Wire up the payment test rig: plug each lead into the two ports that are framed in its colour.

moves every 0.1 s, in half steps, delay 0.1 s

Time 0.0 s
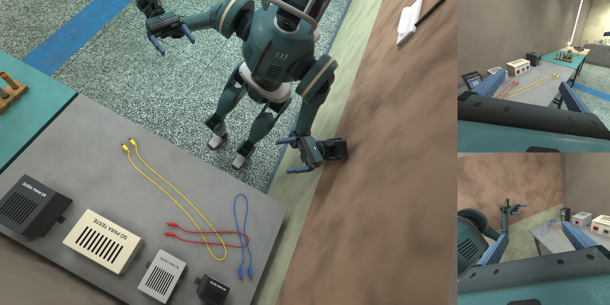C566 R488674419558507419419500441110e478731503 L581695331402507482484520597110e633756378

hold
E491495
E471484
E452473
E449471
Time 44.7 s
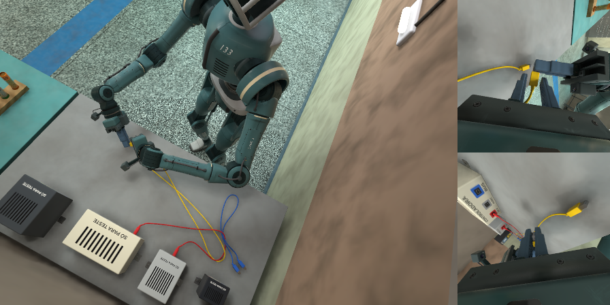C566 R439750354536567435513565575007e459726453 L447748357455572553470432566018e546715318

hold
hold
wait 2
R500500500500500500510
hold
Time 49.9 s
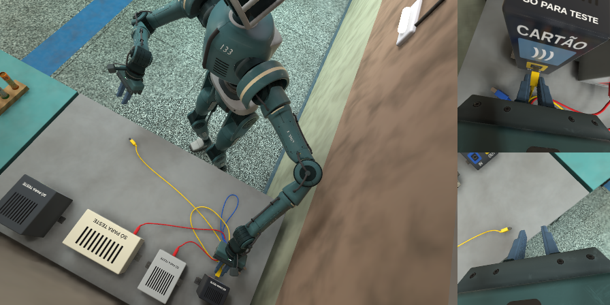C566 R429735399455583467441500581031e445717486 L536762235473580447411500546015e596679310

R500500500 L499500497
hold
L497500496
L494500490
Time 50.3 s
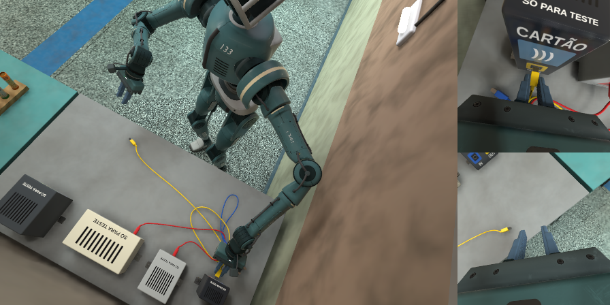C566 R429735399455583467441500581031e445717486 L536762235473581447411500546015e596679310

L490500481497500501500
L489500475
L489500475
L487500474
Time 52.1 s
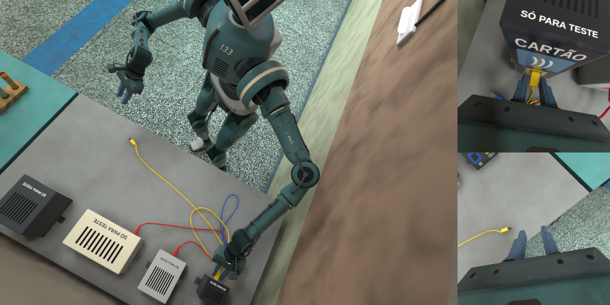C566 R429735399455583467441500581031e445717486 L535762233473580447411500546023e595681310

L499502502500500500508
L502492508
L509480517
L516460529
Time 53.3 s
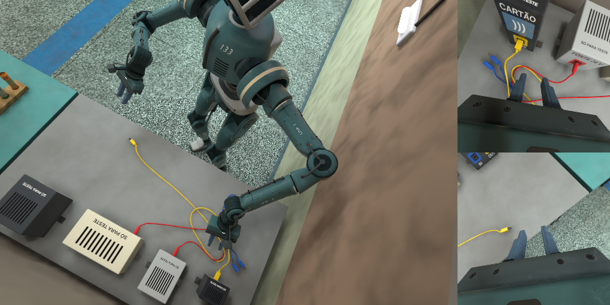C566 R429735399455583467442500581031e445717486 L528747261484587452405500531031e599666312

L418510601521472496500
L418510601521470496500
L417512603520470497500e409594495
L417512603522472498500e402580503
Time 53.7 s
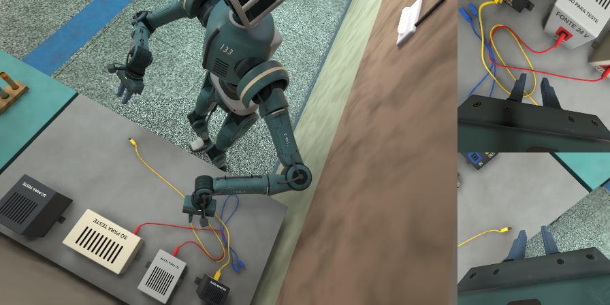C566 R429735399455583467442500581031e445717486 L510749283496593464401500510031e587690309

L415510604521472500500
L415510604522472501500
L416510602521472503500
L415510604520472505500e403536526
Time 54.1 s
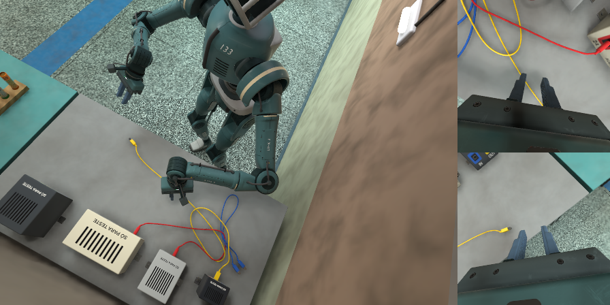C566 R429735399455583467442500581031e445717486 L491751305502598478401500489031e565706311

L412510604520472505500e405524527
L413508603519472506500e411514528
L412508604519472506500e415510533
L411508602518472508500
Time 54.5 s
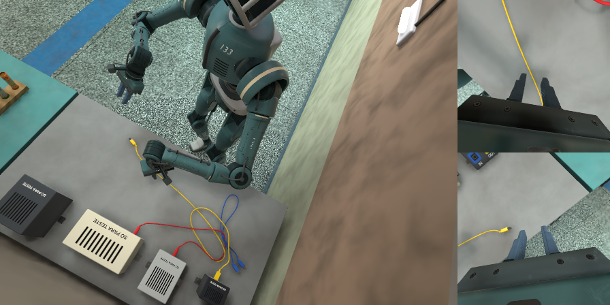C566 R429735399455583467442500581031e445717486 L470753331502600495406500465031e539712319

L411508602519472511500
L410508603519470511500
L409508601516472511500
L411510597516474511500
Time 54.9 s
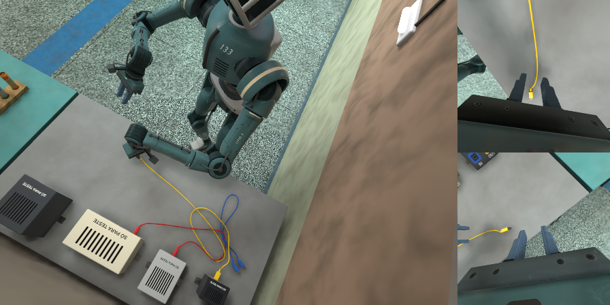C566 R429735399455583467442500581031e445717486 L451755353495599509416500446031e523716332

L416512593516474513500
L429518577512478511500
L447528558507486508500
L467528534504492505500
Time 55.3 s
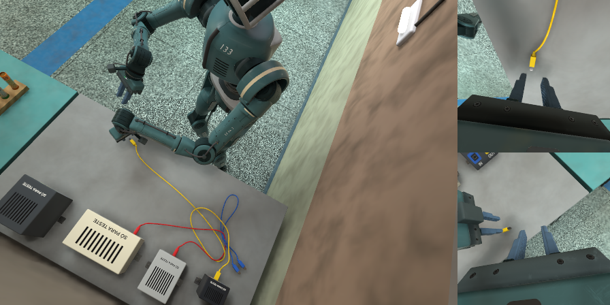C566 R429735399455583467442500581031e445717486 L436757370486598516426500433031e515718342

L485522515
L495512504
L499506502
hold
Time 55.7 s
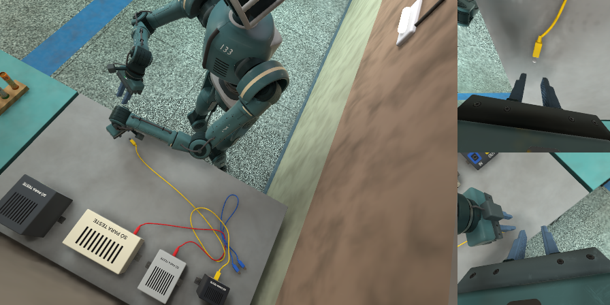C566 R429735399455583467441500581031e445717486 L431762375483597518428500431031e512719346

L500502500
hold
hold
L511510492
L519520486500498500500
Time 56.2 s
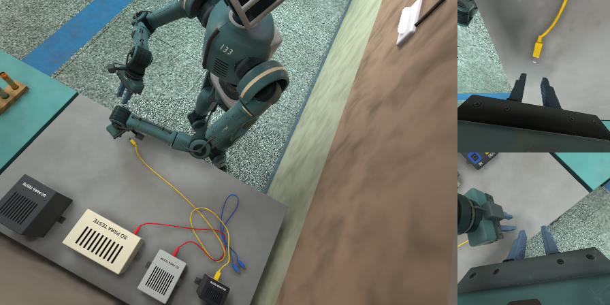C566 R429735399455583467442500581031e445717486 L431762375483597518428500431031e513720346

L521532487
L516538493
L508536498
L500524500
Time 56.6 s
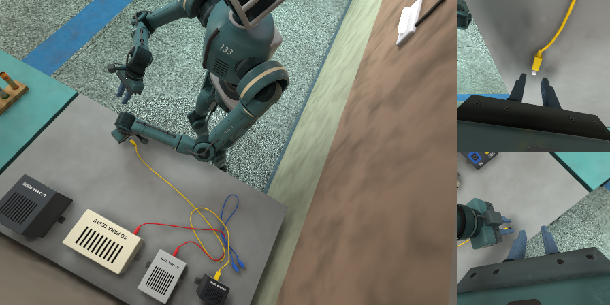C566 R429735399455583467442500581031e445717486 L435769372483597518429500430031e517723345

L499512502
L499506502
hold
hold
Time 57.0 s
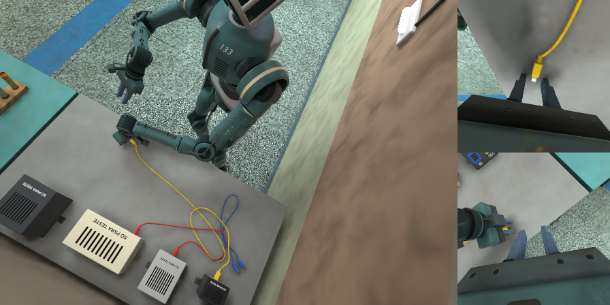C566 R429735399455583467442500581031e445717486 L435772373483597518429500430031e517723346

L499500502499500502469
hold
hold
hold
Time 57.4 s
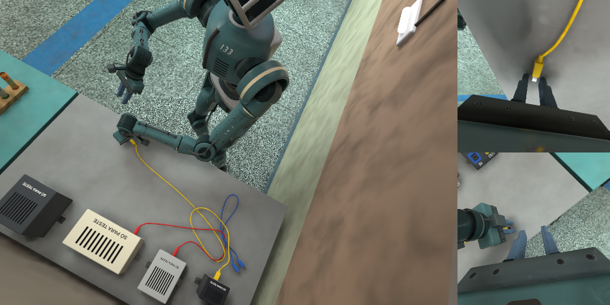C566 R429735399455583467442500581031e445717486 L435772373482597517428499430018e518723346

hold
hold
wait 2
R499500497499500497500 L500490500
R500502496497500494500 L501480498501498498500
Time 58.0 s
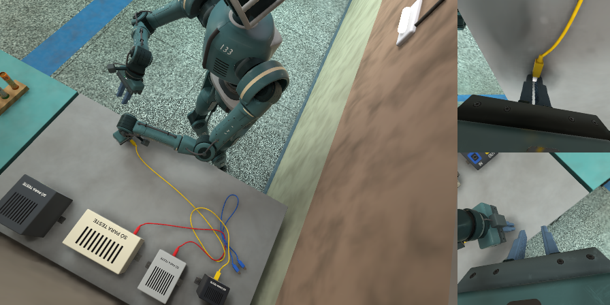C566 R429735399455583467441500581031e445717486 L435772373482597517429499430007e518723346

R498502492491502491500 L497468496503490495500
R495504488489504487500 L495464497506478490500
R494504485487504482500 L490470497511466484500
R496504482486502481500 L488480493514454478500
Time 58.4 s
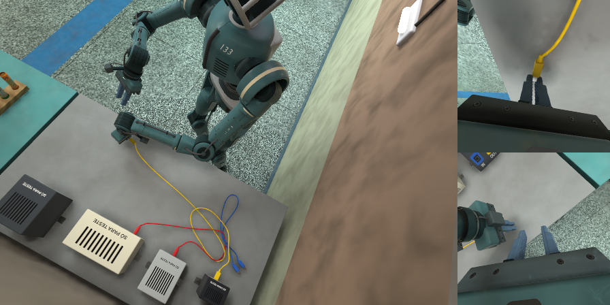C566 R429736397462585463443510582031e446718487 L434765372485597518437505422007e514721346

R496504482486502481500 L486488492518446476500
R495504484486504481500 L484490491522444478500
R495504484484504480500 L483490493524444481500
R495504484483504481500 L482490492525442484500
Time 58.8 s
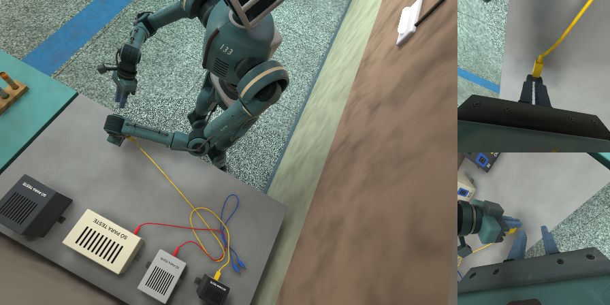C566 R428737393474585454448528581031e447720488 L431762370493595529474526407007e509718350

R495502484485502482500 L481490494527442485500
R495502484486502481500 L479490493529444489500
R496502482484504480500 L477488492530444492500
R495502484483504481500 L475490491532442495500
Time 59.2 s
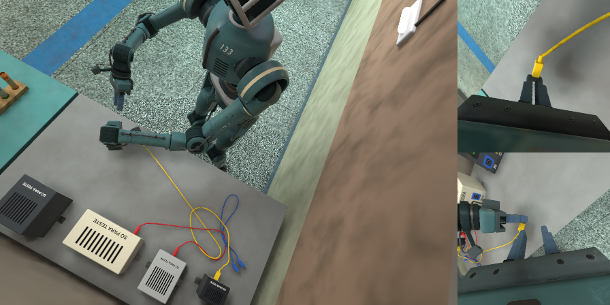C566 R427737390483582446454542578031e449721488 L427760369488590542512543411007e509718351

R495502484485504482500 L475488491531442499500
R495504481485504482500 L475488491530444503500
R495512476485502485500 L475488488529448505500
R496520470489502487500 L476490489525454505500
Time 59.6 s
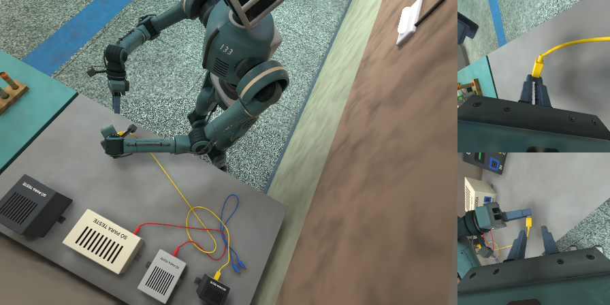C566 R425737386493577436463557573031e451724488 L422757367468579553547561437007e513722351

R497530464493502492500 L483492493518466505500
R498536462e515516469 L491494495510478506500e518516501
R499532469498500499500 L495498497505488503500
R499520481 L498500499
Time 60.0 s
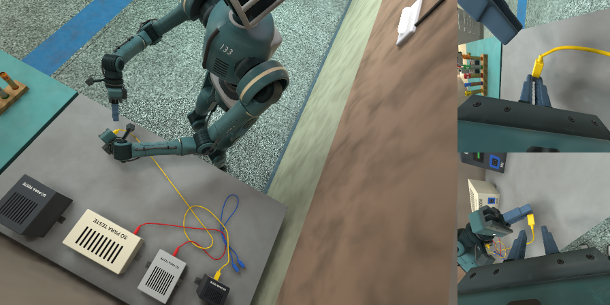C566 R425744378497573432468564570031e454727481 L418755365451569553558571461007e518728353

R500512491
R500506496
hold
hold
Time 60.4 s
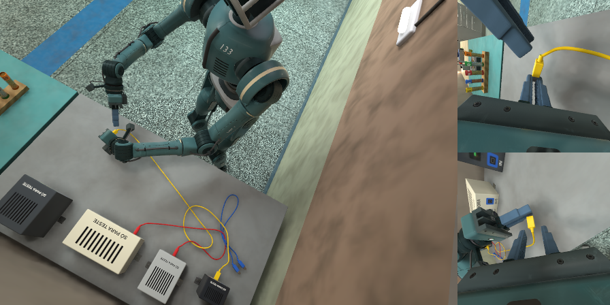C566 R425747376497573432468564570031e454728480 L418756365450569553559571462007e518728353

hold
R499506490
R497514477
R497522469
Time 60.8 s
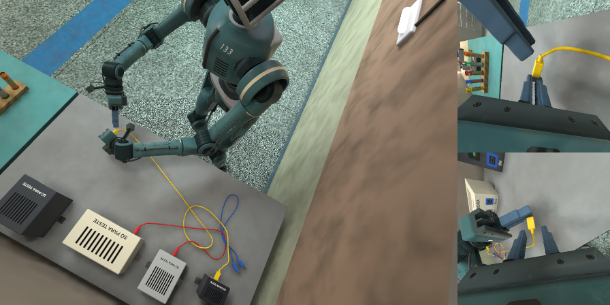C566 R424748374498573432468564570031e454728478 L418756365450569553559571462007e518728353

R496528466502500501500
R498524474
R500514484
R499508493
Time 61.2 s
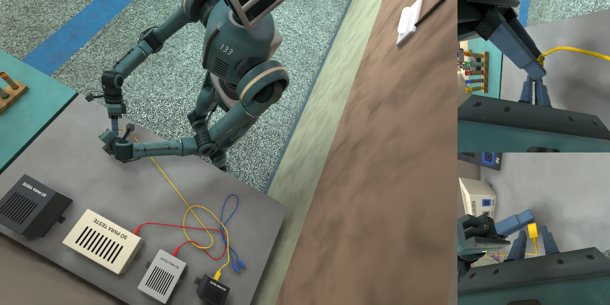C566 R424753368497574433468563570031e455728473 L418756365450569553559571462007e518728353

R499504497
hold
hold
R500500500500500500469
hold
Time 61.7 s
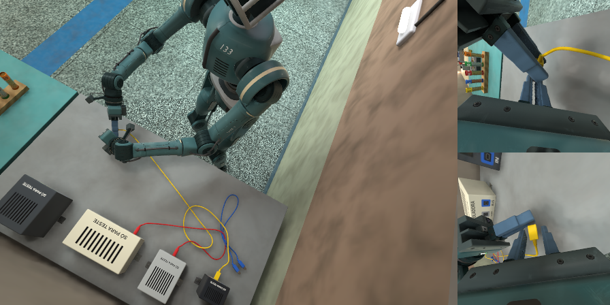C566 R424753367497574433468563570029e455728472 L418756365450569553559571462007e518728353

hold
hold
hold
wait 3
B502499503
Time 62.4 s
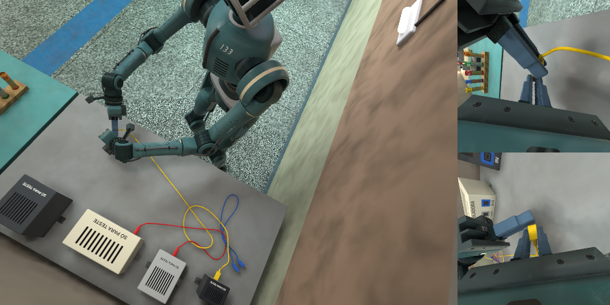C566 R424753367497574433468563570015e455728472 L418756365450569553559571462007e518728353

B507496514
B514492529
B521487544
B527484556
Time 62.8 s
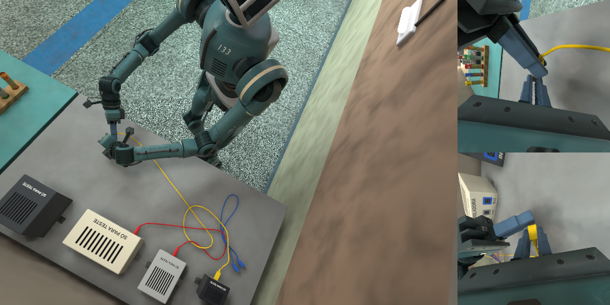C566 R424753361501574432464563568015e450728469 L418755358447569550561571465007e518728352

B531481566
B533481570
B534480572
B533481569
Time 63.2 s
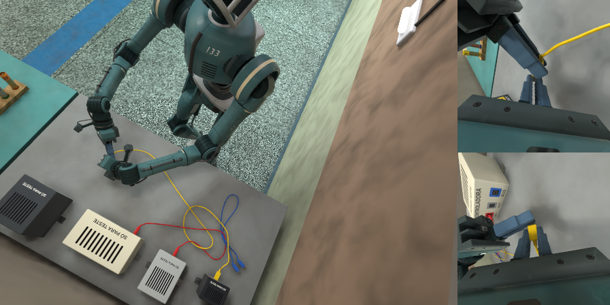C566 R425753338514574434451563560015e431728450 L420756334439569538566571478007e520728348

B531482564
B526485554
B520488542
B512493527
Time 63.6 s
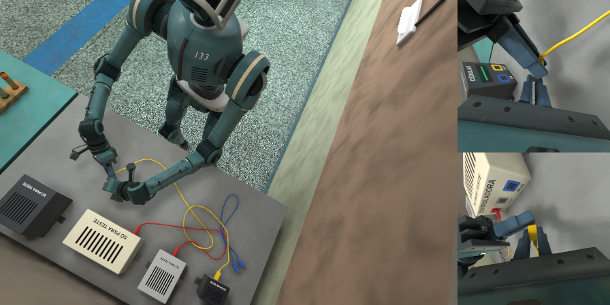C566 R431754315527574438440563549015e413728424 L426756311432569526570571491007e522728343

B505497512
hold
hold
hold
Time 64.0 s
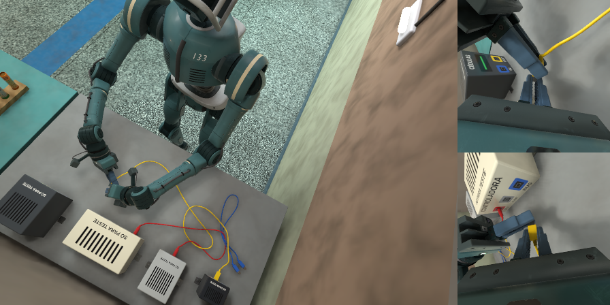C566 R432753313528574439439563548015e412728421 L428756309432569524570571492007e522728343

hold
L500500500500500500510
hold
hold
hold
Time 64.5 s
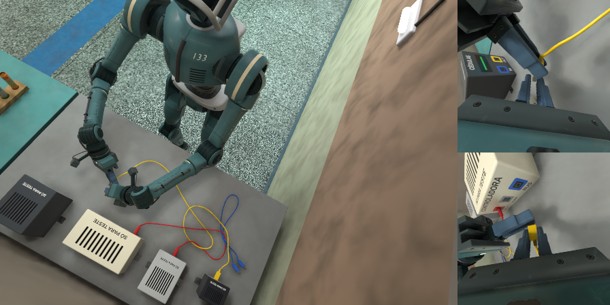C566 R432753313528574439439563548015e412728421 L428756309432569524570571492017e522728343

L502500499500500500514
L508492497
L517482493
R491500504501500504500 L533470488502496499500
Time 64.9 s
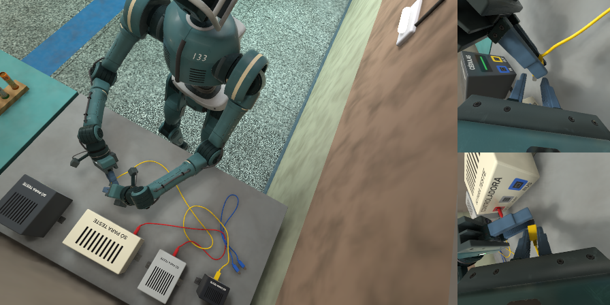C566 R432753313528574439439563548015e412728421 L429754308432569524570571492031e524728343

R478502507501500509500 L547462483504490495500
R455502516501498519500 L556464479509474489500
R436504523502498528500 L558474478516458484500
R421504529503498534500 L556486479524446482500
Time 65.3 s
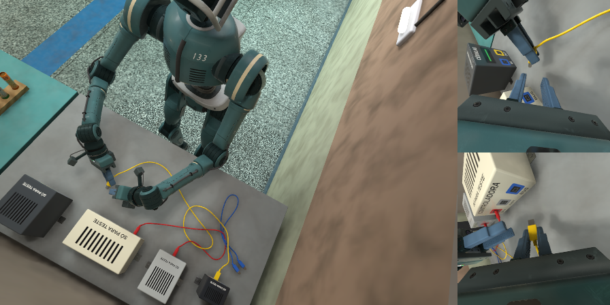C566 R425754316521577439433556548015e408726424 L439747305433572518574567506031e531730342

R412504530504498538500 L556496479530436480500
R407504531504496538500 L555500482533432481500
R407504531502496539500 L554500483535430484500
R406502532502498539500 L554498483537430490500
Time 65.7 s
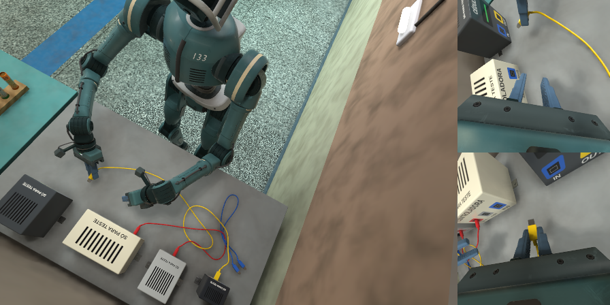C566 R406755323500581442419534548015e400721430 L451746300438579504568550554031e535734346

R409502532502498539500e480488531 L554498483538430496500
R412506527503498537500 L554498483539428500500
R421514519502498532500 L552498484539430505500
R436524502501498523500 L552498484538430510500
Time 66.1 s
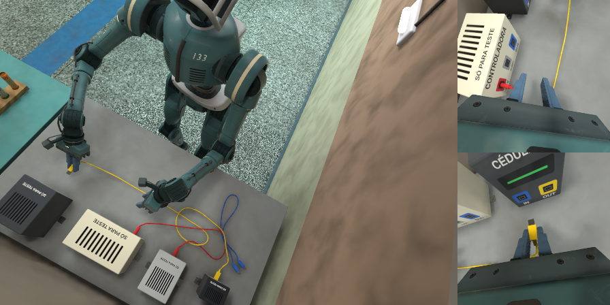C566 R389755328480580443412512547015e397719435 L462745297440580496535531589031e536737351

R452534489501500516500 L551496483533432514500
R469532480 L543496486528442513500
R482524476499500503500 L534498489521454513500
R491512479 L522500493513470508500
